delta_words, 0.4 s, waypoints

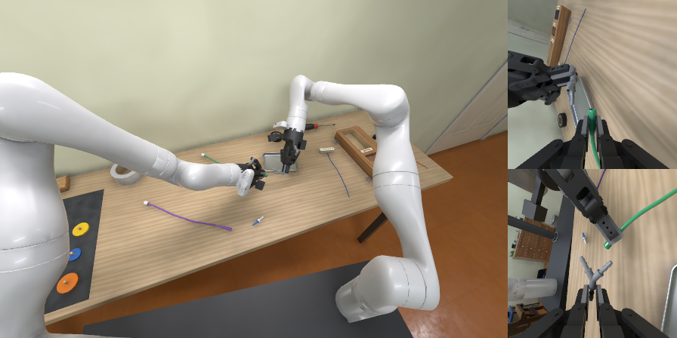R 122 602 517, -21 66 -72, -26 67 69, 10. L 21 615 498, 61 61 51, -32 78 -54, 10. Camera 702, 0 76 65, 100 0 0

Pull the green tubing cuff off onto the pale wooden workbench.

R right 4 down 4 away 25 tipaway 8 ccw 1 tipright 4 close 10 L right 2 down 10 away 2 tipnear 11 tipleft 8 close 10
